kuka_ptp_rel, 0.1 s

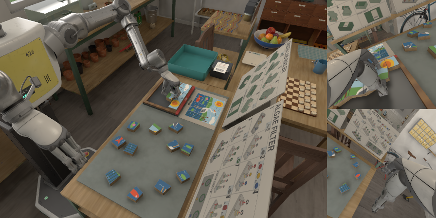R joints 73 66 -38 129 -108 101 -108, 487 -177 342, 0 0 -100, 100 0 0, 104, tips 9 -10 133, 25 112 135, 7 113 135, -11 113 131. L joints 6 92 -47 115 23 -15 84, 510 468 53, 7 -27 -96, -100 -5 -6, 21, tips 16 -25 122, 17 -75 123, 7 -49 68, -11 -47 60. Torso joints 773. Base. Camera 874 -339 835, -32 63 -70, 89 46 1

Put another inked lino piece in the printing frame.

L: PTP_REL {A1 -5.36, A2 -2.84, A3 5.78, A4 -1.16, A5 -4.73, A6 1.45, A7 1.39}
L: GRIP(5.3)
